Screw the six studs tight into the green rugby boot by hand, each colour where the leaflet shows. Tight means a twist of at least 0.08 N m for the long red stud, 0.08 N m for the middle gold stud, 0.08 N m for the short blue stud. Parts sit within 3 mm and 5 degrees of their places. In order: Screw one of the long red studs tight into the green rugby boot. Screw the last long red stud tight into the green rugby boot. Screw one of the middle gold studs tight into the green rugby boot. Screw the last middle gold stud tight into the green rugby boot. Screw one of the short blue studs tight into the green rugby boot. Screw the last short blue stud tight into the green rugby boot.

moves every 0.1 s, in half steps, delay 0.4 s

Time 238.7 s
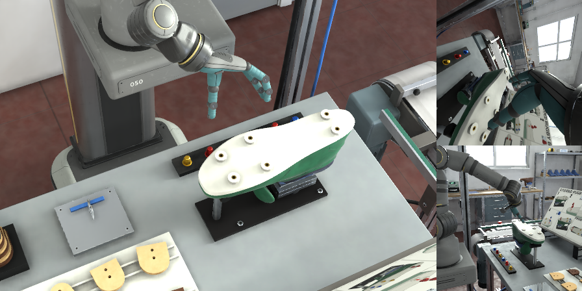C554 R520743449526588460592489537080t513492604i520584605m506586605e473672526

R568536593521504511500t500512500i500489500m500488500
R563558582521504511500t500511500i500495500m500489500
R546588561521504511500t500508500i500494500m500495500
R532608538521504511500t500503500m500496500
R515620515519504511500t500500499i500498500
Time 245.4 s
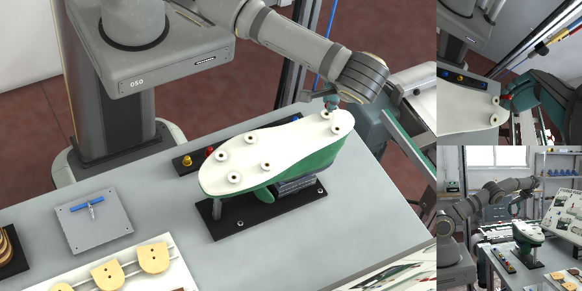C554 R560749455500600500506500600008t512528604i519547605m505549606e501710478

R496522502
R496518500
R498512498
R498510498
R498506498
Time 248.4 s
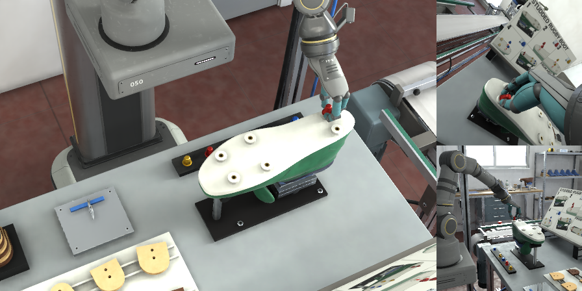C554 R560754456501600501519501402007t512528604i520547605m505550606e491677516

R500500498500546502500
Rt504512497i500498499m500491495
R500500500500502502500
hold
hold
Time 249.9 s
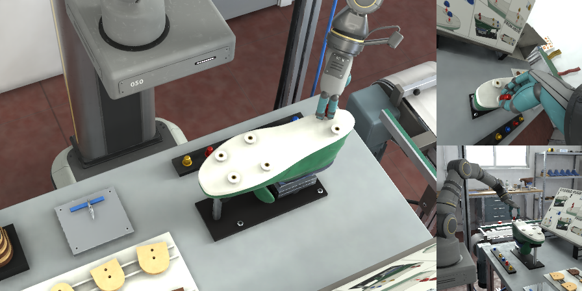C554 R560754455500600500471500404012t512525604i520549605m505552606e499681516

R498498498500396500500
R498498496500406498500e462496471
R498498496500414498500
R498498496500414498500
R500496498500410498500
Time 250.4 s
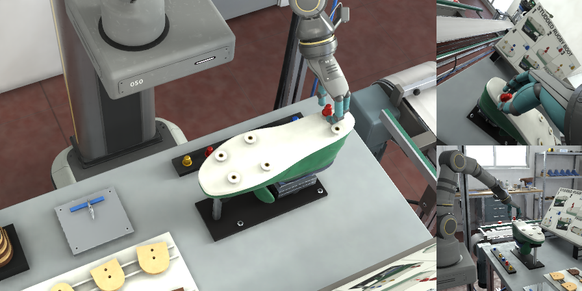C554 R560754456499600501559501419023t512521604i520557605m505557606e484675515

R502496498502404498500t501500500
R502496498504394498500
R502498498504384498500
R500498498504378498500
R498498498502376498500
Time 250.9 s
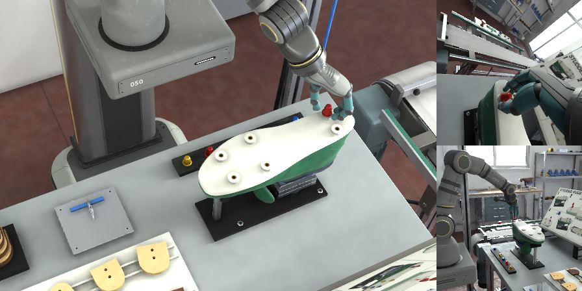C554 R560754456499600499597501477022t512522604i520557605m505557606e479676505

R498498498502376498500
R498500496502390500500
R498500496502430500500
hold
R496498500502492500500
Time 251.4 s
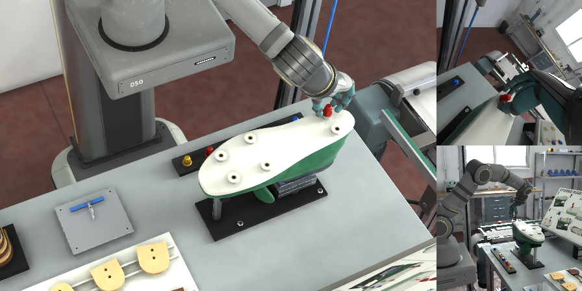C554 R560754456500600499576501565022t513522604i520557605m505557606e483689485

hold
hold
hold
hold
Rt500501500i500499500m500498500
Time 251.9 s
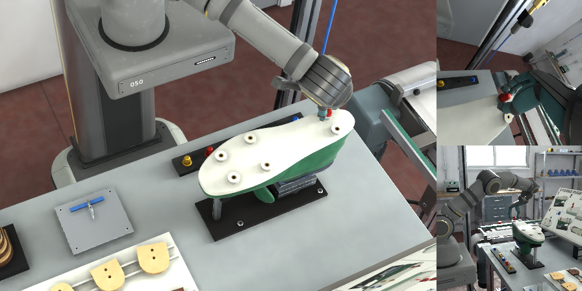C554 R560754456500600500552500586022t513522604i520557605m505557606e488697479

Rt500505500i500495500m500494500
hold
Rt500505500i500494500m500494500
Rt500504500i500494500m500494500
Rt500504500i500494500m500499499
Rt500499500i499494500
Rt500503499i499498499m500496498
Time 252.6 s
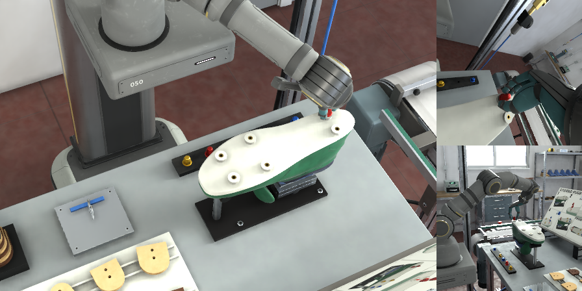C554 R560754456500600500552500586013t513526604i520552605m505551606e488697479

Rt500508497i499497498m500493498
Rt501513496i499495497m499492497
R498500498500502500500t501514495i499494497m499491496
R500500500500532500500
R500500500500576500500i498495498
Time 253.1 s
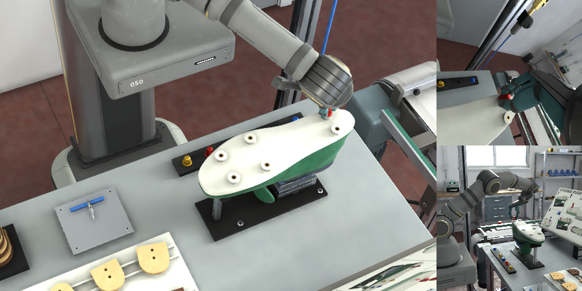C554 R560754456500600500552500586009t513527604i520548606m506550606e488697479

R500498502500612500500m500491497
R500498502500626500500t500513496
R500500500500628500500
R500500500500628500500
R498500500500618502500
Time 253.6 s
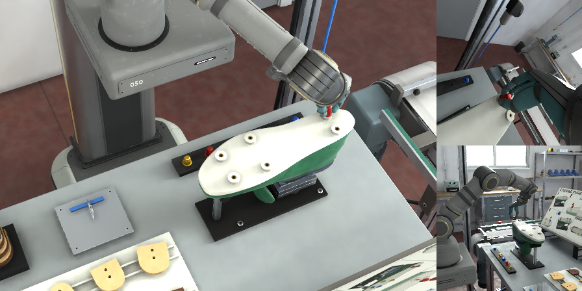C554 R560754456500600500580500560007t513528604i520547605m505549606e482688485

R498500500500606500500
R500502500500596500500
R500502502500590500500e522490556
R500502502502586500500
R500502502500586500500e535502540
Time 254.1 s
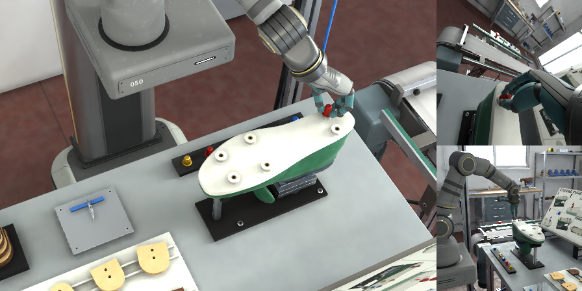C554 R560754456499600500595501467007t513528604i520547605m505549606e479676507

R500502500500598502500t501507498i500498500m500494498
R502500500498610502500
R502500498498622502500
R502500498498626502500
R502500498498628502500
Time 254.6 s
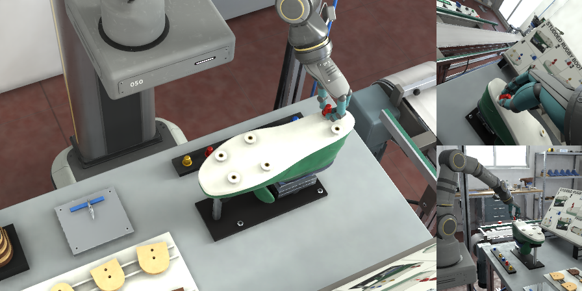C554 R560754456500600501550501413008t513528604i520548605m505550606e485675517

R500500498498628502500e603568493
R500500498498628502500
R500500498500626500500
R500500498500592500500
Rt502509497m499493496
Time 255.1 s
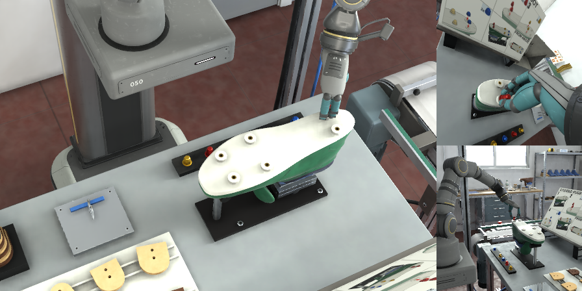C554 R560754455500600500454500411008t512528604i520547605m506550606e504684517

R500500500500514502500
hold
R500500500
Rm500493497
Rt501503499i500499500m500497499
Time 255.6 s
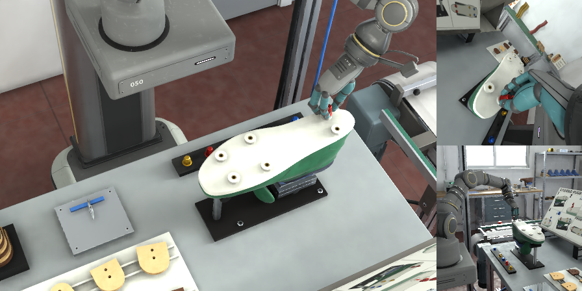C554 R560754455500600500412500453008t512528604i520547605m505550606e516697512

R500500502500496500500t500499500i500501500m500501500
R500500502500486500500t500499500i500501500
R498500502502470500500t500498500i500502500m500502500
R498500500502438500500t500497500i500502500m500502500
R498498498500406498500t500495500i500505500m500505500
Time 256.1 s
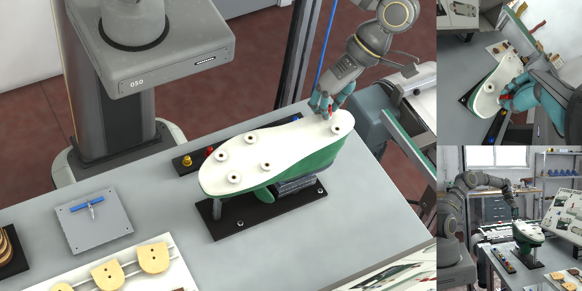C554 R560754455500600500412499453009t512528604i520548606m505551606e517697512

R498498498500382498500i500508499m500505499
R498498500500374500500
R498498500500372500500i500504500
R498498500500372500500
R498498500500378498500m500499500
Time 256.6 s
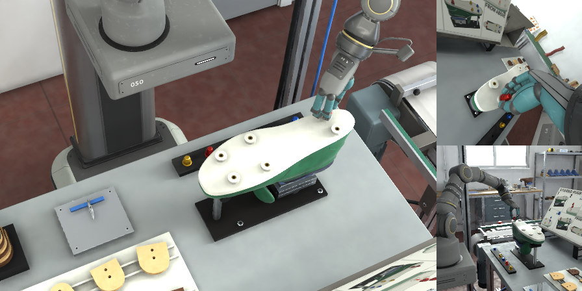C554 R561754455500600500448500414019t512523604i520553605m505556606e506686518

R498500500500386498500i500499500
R498500498500394498500e448486474
R496498496500404498500
R496496494500412498500e467498458
R498496496500412500500
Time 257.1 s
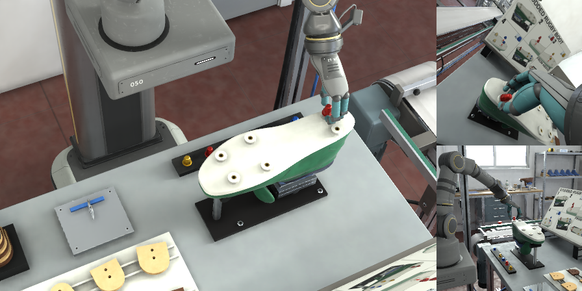C554 R561754456499600501543501410022t512522604i520557605m505557605e487676518

R498498494502406500500
R500496496502400498500
R502496496504390496500
R502496498504380496500
R500498498504374498500
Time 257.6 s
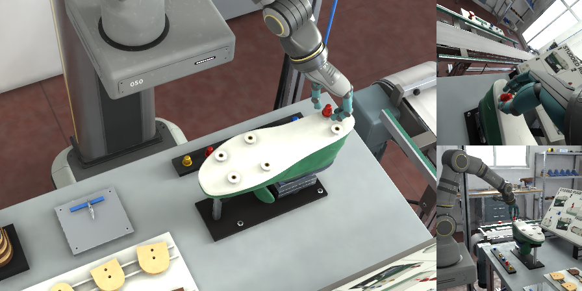C554 R560754456498600499593502463022t512522604i520557605m505556605e480675509

R498498496504376498500
R496500496504412498500
hold
R496498500502488500500
hold
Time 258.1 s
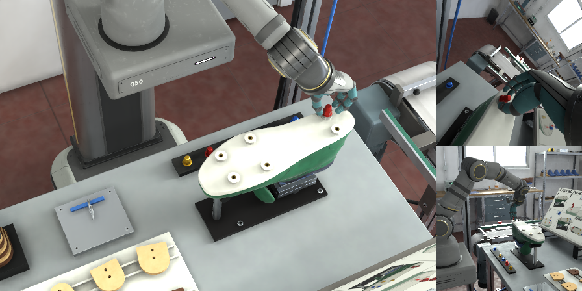C554 R561754456499600499585501553022t512522604i520557605m505556605e483686489

R498500500500500500500
hold
hold
R498498498t501501500i500498500m500498500
Rt501504500i500495500m500495500
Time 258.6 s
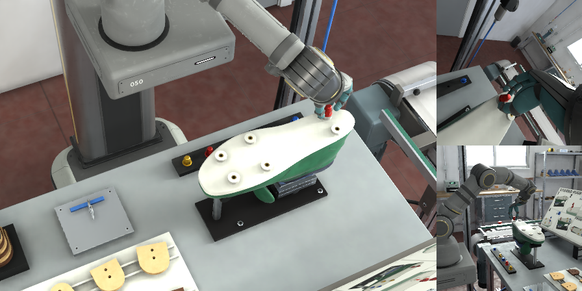C554 R560754456500600500573500568022t512522604i520557605m505556605e485690485

hold
Ri499495500m500495500
Rt500503500i499495500m500495500
Rt500503500i500495500m500495500
Rt500501500i500495500m500500499
Ri500499500m500498499
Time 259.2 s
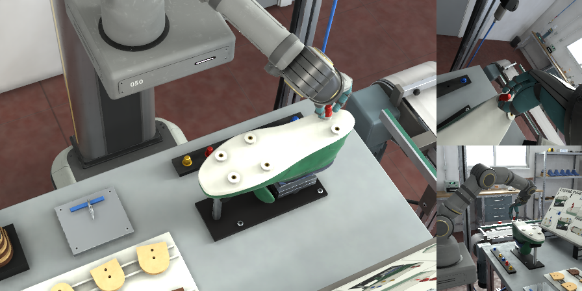C554 R560754456500600500573500568014t513525604i520552605m505552605e485690485

Rt500507498i499498499m500496498
Rt501510497i499497498m500494498
R498500500500506500500i499496498
R500500500500542500500t500509498
R500500500500584500500
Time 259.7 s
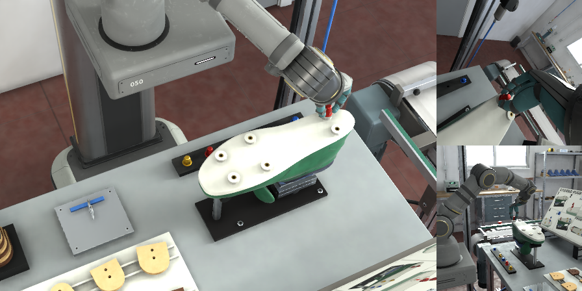C554 R560754456500600500573500568010t513526604i520548606m505550605e485690485

R498498500500616500500
R498500500500626500500t501511497m499493497
R498500500500622500500t502512496i499496499m499492497
R498500498500612502500t502513496i499495499m499491496
R498500500500602502500t502512496
R500500500500594500500i499494498e520488561
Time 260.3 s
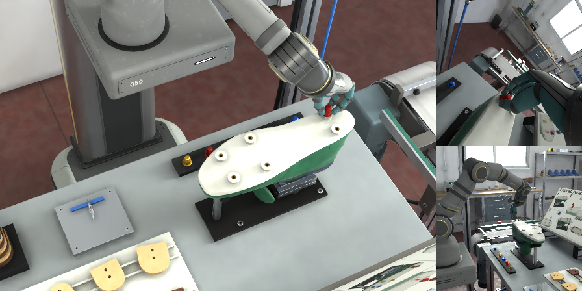C554 R560754456500600500598500521009t512527604i520547605m506550606e479679498

R500500500498590500500
R500502500500590500500e535502546
R500500500500596500500
R500500498498604502500
R500500498498616502500
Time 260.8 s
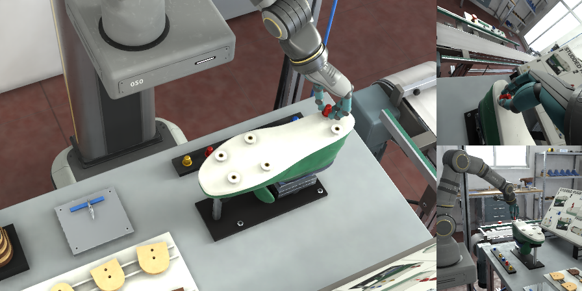C554 R560754456500600501580501440008t513528604i520547605m505550606e482675514

R500500498496624502500
R500498498498630502500e600550511
R500498498498630502500
R498498498500630502500
R498498498500630502500
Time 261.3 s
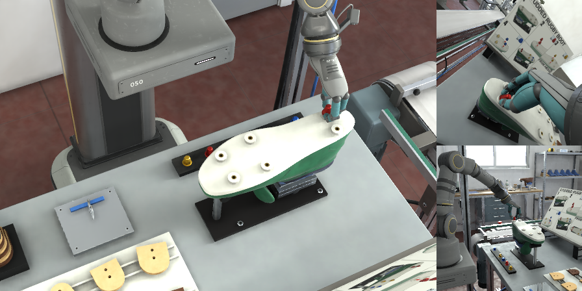C554 R561754456501600501511501401007t513528604i520547605m505550606e495678519

R498498498500630502500
R498500498500622502500
R498500500500582502500
R498500500500540500500
Rt503512496
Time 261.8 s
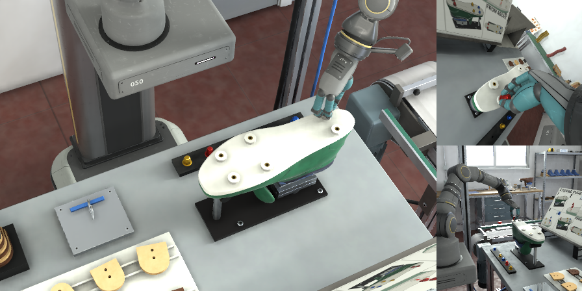C554 R560754455500600500420500440007t512528604i520546605m505550606e516696514

hold
hold
R500500502502498500500t501506498i500498499m500495498
R500498502502494500500t499500500i500499500m500499500
R498498502500484500500t500499500i500501500m500501500
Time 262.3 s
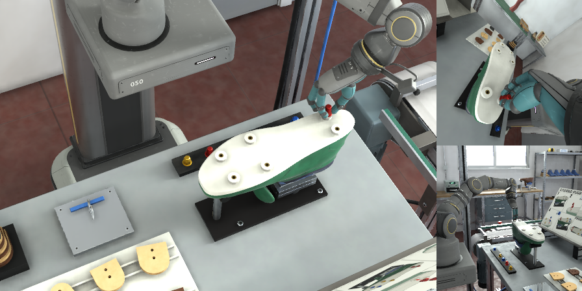C554 R560754455500600499401500483007t512528604i520546605m505550606e521706507

R498500502500466500500t500498500i500501500m500502500
R498500502500432500500t500498500i499502500m500503500
R498498500500398500500t499497500i500503500m500504500
R498498500500378500500t500495500i500508500m500506500
R498498500500370500500t500496500i500509499
